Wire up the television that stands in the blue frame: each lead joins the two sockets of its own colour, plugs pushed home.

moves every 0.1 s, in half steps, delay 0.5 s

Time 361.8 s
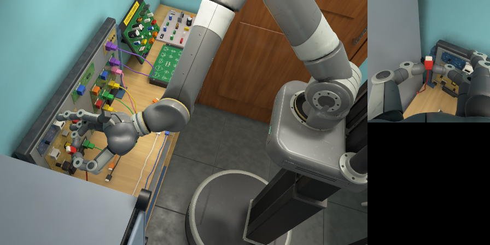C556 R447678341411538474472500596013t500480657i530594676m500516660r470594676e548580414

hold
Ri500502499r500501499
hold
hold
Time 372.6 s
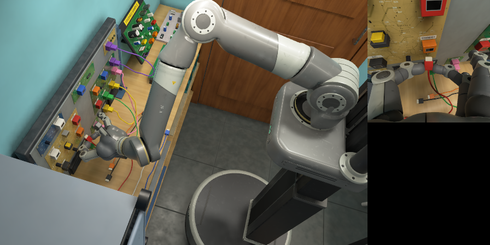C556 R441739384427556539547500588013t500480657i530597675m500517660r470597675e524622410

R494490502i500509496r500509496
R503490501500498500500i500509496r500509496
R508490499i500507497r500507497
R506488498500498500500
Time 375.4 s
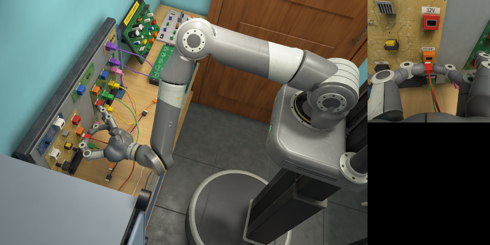C556 R440734385409519537538500592014t500480657i530607670m500517660r470607670e522638410

R574500488501502502500t500513493i500492504m500480488r500492504
R573500501503504501500t500515492i500493503m500477486r500494503
R557500528505506502500t500517490m500474483
R541500555507506502500t500518489i500497501m500471481
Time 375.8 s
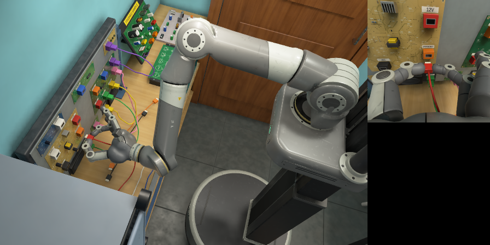C556 R442734384409519537538500593013t500480657i530607670m500516660r470608669e522638410

R526502576507506502500t500520487m500469478r500498501
R515502588t500517489i500497502m500472482r500497501
R510506590500498500500t500514492i500493503m500477486r500492503
R505510590497492499500t500511494i500492503m500482490r500492503
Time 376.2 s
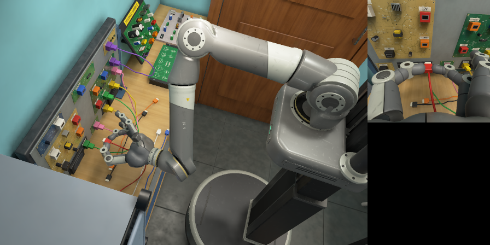C556 R460734382410519538539499592011t500481657i530598675m500516659r470598675e523641415

R489510581496488499500t500509495i500496501m500485492r500497502
R473510565493488498500t500510494i500502500m500483491r500502500e508460504
R453506547495492498500t500512493i500504499m500480489r500504498e497466486
R443502531497496499500t500515492i500504499m500477486r500503498e493476481
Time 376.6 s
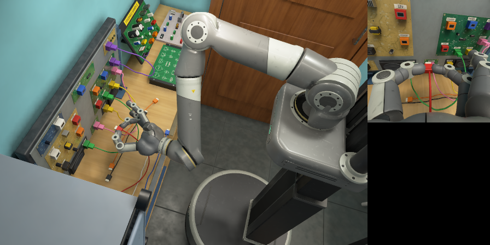C556 R466734397411517542542496591011t500481657i530595676m500516659r470595676e527641424

R447500519t500516490i500502499m500474483r500503499
R460502513499500498500t500518489i500502499m500471481
R479498506t500520487m500469478
R494498502
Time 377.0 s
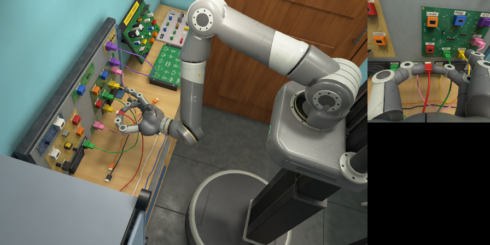C556 R465736413408518535536498593012t500481657i530589678m500516659r470589679e530632428

Rt500519488m500470480
Rt500516491i500497501m500475485r500498501
Rt500513493i500493502m500479489r500496502
Rt500509495i500494502m500485492r500497501
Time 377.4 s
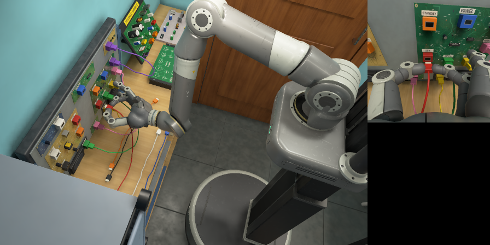C556 R453737420407518532533500594011t500481657i530593677m500516659r470594677e529630425

Ri500499500r500499500
Ri500503499m500485492r500501499
Ri500505499
R496500501499498498500
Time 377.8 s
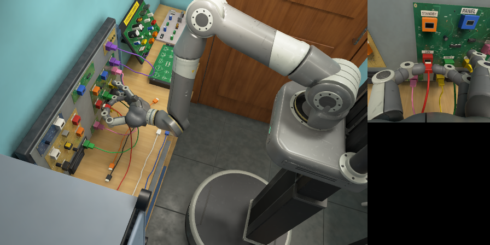C556 R452737420407519532533500594011t500481657i530593677m500516659r470594677e529629425

R492500501497496497500i500502499r500502499
R492498501
R494500502
R496500501
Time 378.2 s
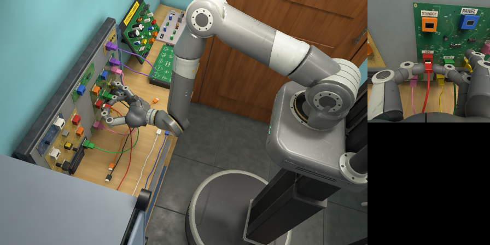C556 R452736420407519532533500594012t500481657i530590678m500516660r470592678e529629425

R498500501
hold
hold
hold
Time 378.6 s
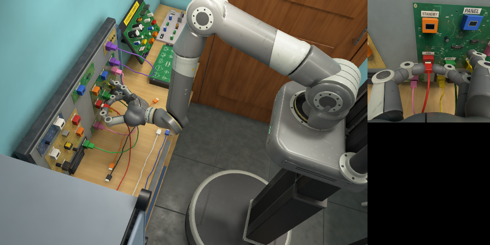C556 R450736421407521530531501595012t500481657i530593677m500516660r470593677e529627424

R501500502
R495500504
R491500503
R488500502t500510494i500501500m500483491
R484500504t500512493m500480489
R483500506t500514492m500477487
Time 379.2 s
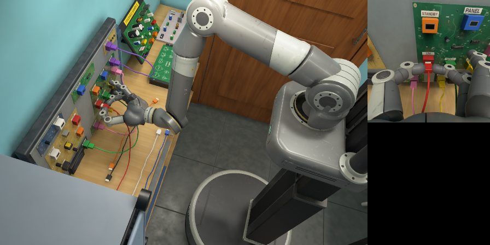C556 R450736421407521530531501595012t500481657i530593677m500516660r470594677e529627424

R481500507t500516491m500474485
R479500506t500518490m500472483
R477500506t500520489m500468479
R473500508500500500500
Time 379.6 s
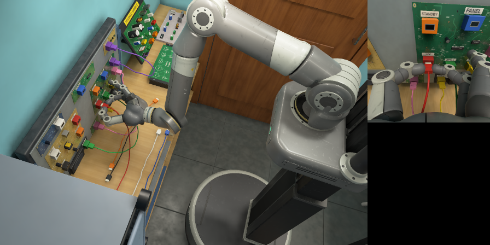C556 R449736421407521530531501595012t500481656i530594676m500516659r470594677e529627424

R469500509
R473500508m500468480
R469500509
R464500511
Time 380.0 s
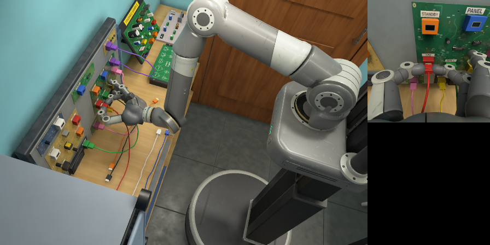C556 R448736421407521530531501595012t500481656i530594676m500516658r470594677e528627424

R462500512
R462500512
R466500510
R481500507
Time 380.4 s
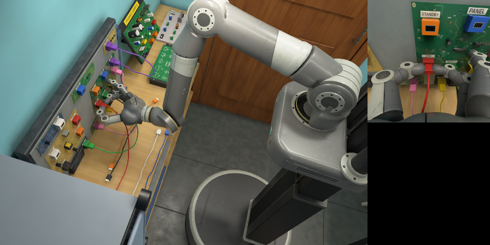C556 R447736422407522530531501595012t500481656i530595676m500516658r470594677e528627423

R497500503e499496498
R499500503
R496500501
hold
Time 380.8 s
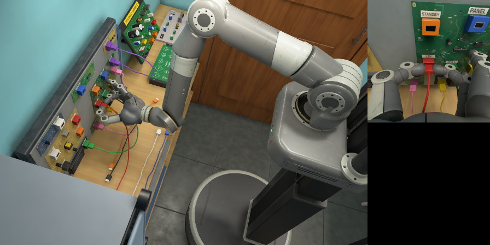C556 R447737422407522531531501595012t500481655i530595676m500517657r470594677e528627423

hold
Rt500517491i500498501m500472483r500499500
Rt500514493i500496502m500477487r500497501
Rt500511495i500494502m500482491r500494502
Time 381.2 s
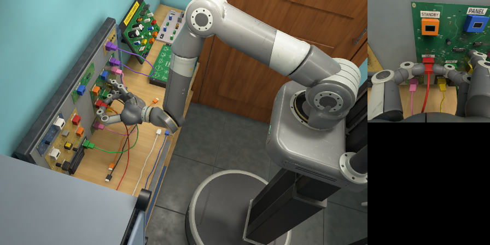C556 R447736422407521530531501595011t500481656i530595676m500516659r470594677e528627423

R496500501t500507497i500494502m500487494r500494503
R504500499t500504499m500492498r500496502
R509500497t500503499i500499500m500495498r500501500
R516502496t500502499i500504499m500496498r500506497
